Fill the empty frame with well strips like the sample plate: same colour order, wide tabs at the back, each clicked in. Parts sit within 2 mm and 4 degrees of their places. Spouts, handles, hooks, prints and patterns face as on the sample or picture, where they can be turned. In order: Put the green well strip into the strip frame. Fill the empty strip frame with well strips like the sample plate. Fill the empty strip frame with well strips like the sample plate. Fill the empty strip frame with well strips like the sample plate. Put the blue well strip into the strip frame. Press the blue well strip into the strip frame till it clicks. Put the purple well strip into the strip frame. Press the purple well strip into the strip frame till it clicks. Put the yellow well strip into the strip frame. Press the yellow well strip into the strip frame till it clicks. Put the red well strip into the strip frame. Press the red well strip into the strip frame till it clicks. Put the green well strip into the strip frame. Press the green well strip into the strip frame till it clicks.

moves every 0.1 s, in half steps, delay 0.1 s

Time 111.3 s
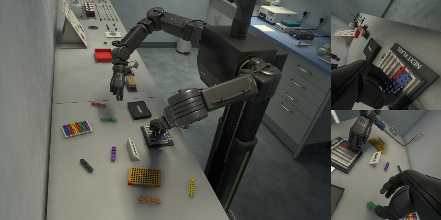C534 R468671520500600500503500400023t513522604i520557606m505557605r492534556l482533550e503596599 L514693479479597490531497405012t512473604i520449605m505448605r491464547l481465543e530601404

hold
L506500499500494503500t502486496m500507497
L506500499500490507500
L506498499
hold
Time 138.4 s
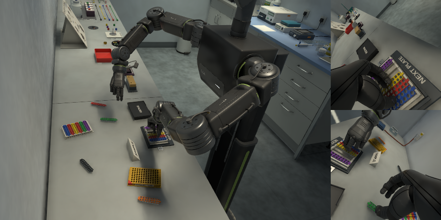C534 R468671520500600500503500400023t513522604i520557606m505557605r492534556l482533550e503596598 L515693484503599488529488405023t512478604i520443606m506443606r492466556l482467550e539621400

L504520498e497504508
L502522497e498506506
L502524497e501512506
Li500497501
Li500496501
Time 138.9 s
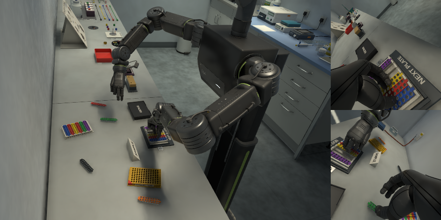C534 R468671520500600499503499400023t513522604i520557606m505557605r492534556l482533550e503596598 L515694485502599490529489405020t512478604i520447604m505446604r492466556l482467550e538621400

L503520492i501494502m500495502
hold
Li501493503m500494502
Li501492503m500493502
R489502505t500497500i500502499m500502500 L504502491i501491503m500493503
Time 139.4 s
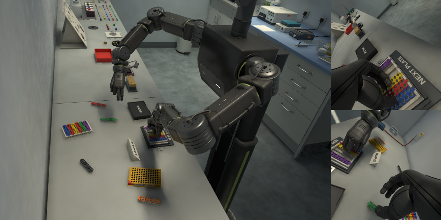C534 R468671520500600499503500400023t513522604i520557606m505557605r492534556l482533550e503596598 L515694485502599490529490405020t512479604i519446604m505446604r492466556l482467550e538621400

R473506517500502500500 L503470490496498499500i501491503m500493503
R448514534500506500500i500502500 L502440474498494499500i501491502
R425520552502510501500 L501418448502488501500i500498500m500499500
R407526566502514501500 L503420415503484502500i500504499m500503499
R398530572502516501500e473514473 L503440388503482502500i500505499
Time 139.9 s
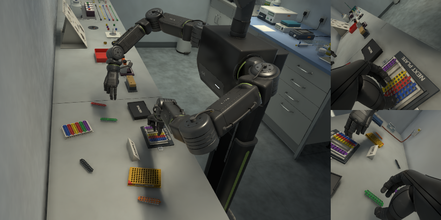C534 R455675528500600500498500400028t513519604i520560605m505559605r492534556l482533550e502598597 L515683477503599490535490407027t512479604i520439606m505440606r492466556l482467550e543614392

R395536572502516501500 L502458372504482501500i500504499m500503499e588440411
R396544570502516501500 L501474364504482501500
R414552556502516501500 L500478361504482501500
R444560539502514501500 L502484362504482501500
R473552520 L502482362503482502500
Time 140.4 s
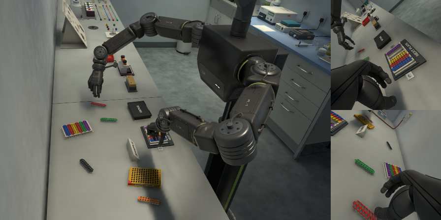C534 R435685541501600500487500401028t513519604i520560605m505559605r492534556l482533550e495604588 L515677449503600494547493412024t512479604i520443605m505442605r492466556l482467550e564603375

L502482362503482502500
R500512503500502503500 L502482362503480502500
L501482364505480504500
R503500500 L501484364503482502500
L501484367503482502500
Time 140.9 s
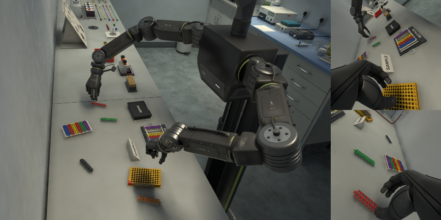C534 R434689542500600500485500401028t513519604i520560605m505559605r492534556l482533550e494606587 L515673420501600498559497419024t512479604i520443605m505442605r492466556l482467550e586599368

L500486378503484502500
L502488400503486502500
L501492431
L502494464
hold
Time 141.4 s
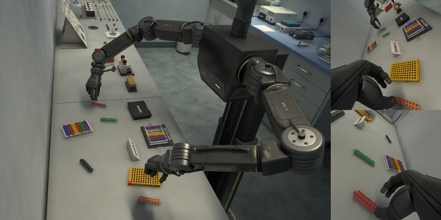C534 R434689542500600500485500401028t513519604i520560605m505559605r492534556l482533550e494606587 L515671400500600500566500425024t512479604i520443605m505442605r492466556l482467550e595598368

hold
hold
L502500501500498500500
hold
hold
R503516502
